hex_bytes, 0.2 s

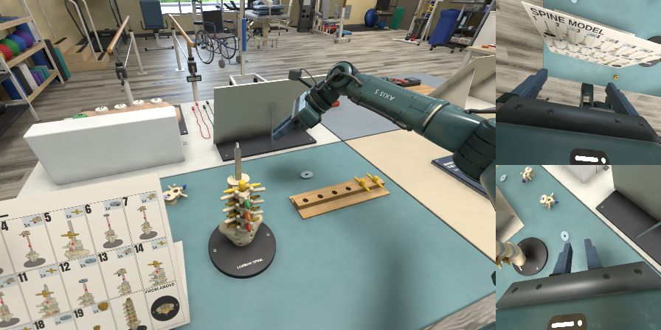R 84 327 566, -65 75 14, 21 0 98, 24. L -387 145 136, 0 100 0, 95 0 31, 110. Base. Head -18 38. Camera 525, 0 62 79, 100 0 0

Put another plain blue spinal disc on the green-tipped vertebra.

67889E8586E876D95F74E800800800800800800000800800800800800
